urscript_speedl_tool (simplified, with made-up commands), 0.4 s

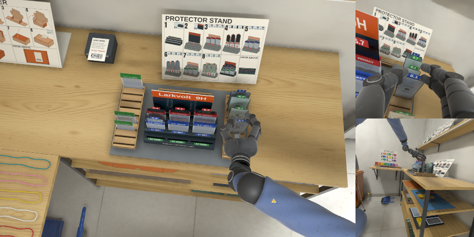R 228 1139 432, 14 40 90, 96 -26 -3, 28, tips 0 -26 176, 15 23 178, -15 25 178. Base. Camera 2200, 0 93 36, 100 0 0

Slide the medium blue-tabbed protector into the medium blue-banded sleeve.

speedl(in_tool([0.148, 0.015, -0.122, 0.00, 0.00, 0.00]), a=5)
rq_move(233)
set_thumb([0.000, 0.000, 0.000])
set_index([0.000, 0.000, 0.000])
set_middle([0.000, -0.003, -0.001])
set_base([0.000, 0.000, 0.000])
